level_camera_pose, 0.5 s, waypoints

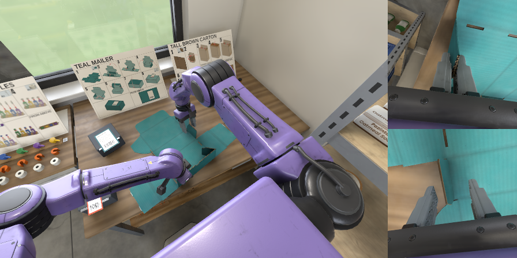R -25 688 504, 17 96 -20, -75 0 -66, 52. L -37 684 250, 18 97 17, -67 0 74, 11. Base. Head -32 54. Camera 743, 0 81 58, 100 0 0
R494672376517596480425500434052 L491671312518597517433500574011 B500500500 E500500

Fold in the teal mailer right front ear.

R497681374517596480424500435052 L491671312518597516433500574000
